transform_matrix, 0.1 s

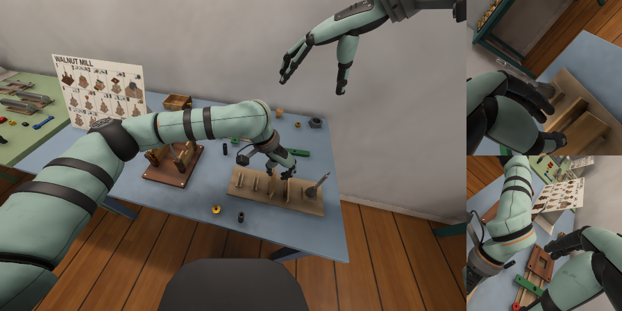R 439 -144 371, 1 -1 -100, 41 91 0, 81, tips 13 -10 103, 18 89 104, 3 90 105. L 393 -130 122, 0 1 -100, 24 97 1, 22, tips 13 -22 105, 18 -57 105, 3 -57 105. Base. Head 0 43. Camera 165 -2 518, 60 0 -80, 0 -100 0
right matrix: -0.910 0.414 0.012 0.439 0.414 0.910 -0.005 -0.144 -0.013 0.000 -1.000 0.371; gripper: 0.081; thumb: 0.013 -0.010 0.103; index: 0.018 0.089 0.104; middle: 0.003 0.090 0.105
left matrix: -0.970 0.244 -0.002 0.393 0.244 0.970 0.006 -0.130 0.003 0.005 -1.000 0.122; gripper: 0.022; thumb: 0.013 -0.022 0.105; index: 0.018 -0.057 0.105; middle: 0.003 -0.057 0.105
base: 0.000 0.000 0.000
head: 0.000 0.749

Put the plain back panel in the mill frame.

right matrix: -0.910 0.414 0.012 0.440 0.414 0.910 -0.006 -0.143 -0.013 -0.001 -1.000 0.371
left matrix: -0.970 0.242 0.001 0.393 0.242 0.970 0.000 -0.132 -0.001 0.000 -1.000 0.108; index: 0.018 -0.057 0.106
